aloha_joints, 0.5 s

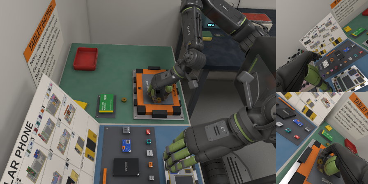R joints 120 25 -120 125 65 -68 107, 426 -60 41, -1 0 -100, 100 0 -1, 12, tips 14 31 124, 24 59 126, 6 58 124, -10 40 60, -21 40 54. L joints 113 70 -72 118 88 -97 47, 409 296 247, 0 0 -100, -100 0 0, 96, tips 15 12 123, 21 -106 124, 4 -106 125, -13 -107 122, -28 -104 102. Torso joints 333. Base. Camera 577 536 710, -7 -68 -73, -100 3 7
[1.976, 1.218, -1.251, 2.056, 1.543, -1.690, 0.824, 1.00, 0.015, 0.012, 0.123, 0.021, -0.106, 0.124, 0.004, -0.106, 0.125, -0.013, -0.107, 0.122, -0.028, -0.104, 0.102, 2.087, 0.437, -2.087, 2.186, 1.126, -1.187, 1.863, 0.13, 0.014, 0.031, 0.124, 0.024, 0.059, 0.126, 0.006, 0.058, 0.124, -0.010, 0.040, 0.060, -0.021, 0.040, 0.054, 0.333, 0.000, 0.000, 0.000]

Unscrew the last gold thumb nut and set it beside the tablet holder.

[1.976, 1.220, -1.250, 2.058, 1.543, -1.690, 0.824, 1.00, 0.015, 0.012, 0.123, 0.021, -0.106, 0.124, 0.004, -0.106, 0.125, -0.013, -0.107, 0.122, -0.028, -0.104, 0.102, 2.119, 0.642, -2.201, 2.118, 1.344, -0.584, 0.781, 0.00, 0.017, 0.054, 0.115, 0.021, 0.042, 0.119, 0.005, 0.049, 0.120, -0.010, 0.041, 0.057, -0.021, 0.042, 0.051, 0.334, 0.000, 0.000, 0.000]
